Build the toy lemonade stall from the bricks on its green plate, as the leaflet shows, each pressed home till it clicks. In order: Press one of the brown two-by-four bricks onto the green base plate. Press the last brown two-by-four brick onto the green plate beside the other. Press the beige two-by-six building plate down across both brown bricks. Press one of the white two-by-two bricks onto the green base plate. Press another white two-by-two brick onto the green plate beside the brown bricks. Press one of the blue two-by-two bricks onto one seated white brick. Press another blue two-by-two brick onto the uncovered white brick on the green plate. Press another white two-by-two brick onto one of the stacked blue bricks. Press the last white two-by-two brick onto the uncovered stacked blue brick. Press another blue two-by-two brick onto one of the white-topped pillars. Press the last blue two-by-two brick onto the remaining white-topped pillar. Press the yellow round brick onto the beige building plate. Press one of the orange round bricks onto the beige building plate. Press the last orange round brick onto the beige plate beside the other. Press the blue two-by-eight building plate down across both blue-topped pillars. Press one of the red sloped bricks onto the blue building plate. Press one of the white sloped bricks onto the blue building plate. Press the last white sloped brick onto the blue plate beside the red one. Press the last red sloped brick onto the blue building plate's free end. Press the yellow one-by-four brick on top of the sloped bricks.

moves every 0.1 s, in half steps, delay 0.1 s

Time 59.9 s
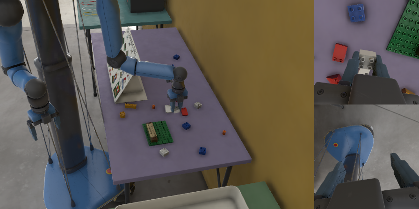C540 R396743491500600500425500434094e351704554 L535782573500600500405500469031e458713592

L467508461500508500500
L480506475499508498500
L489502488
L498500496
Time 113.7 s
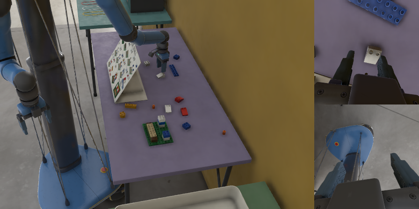C540 R389736495500600500426500432094e342696558 L520788685501600501548500412050e473695631

B476523515
B473525517
B471527518
B470529519
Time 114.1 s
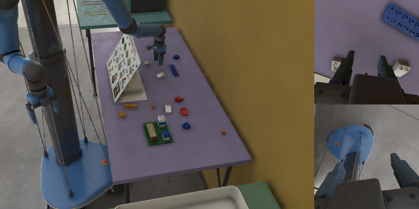C540 R394735514500600500431500428094e343696572 L513788712500600500553500415050e470695652

B470529519
B470528519
B470527518
B472526517
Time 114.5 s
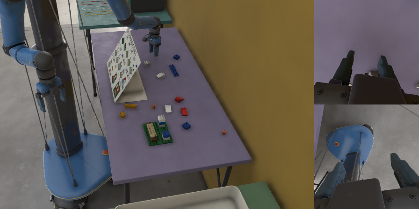C540 R397735531500600500434500425094e344696587 L506789735500600500557500418050e466695675

B476523515
B479520513
B483516511
B488512508
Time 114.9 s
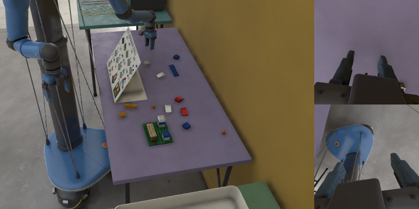C540 R399735545500600500438500422094e343696599 L500789753500600500560500420050e462695691

B493507505
B497503502
hold
hold
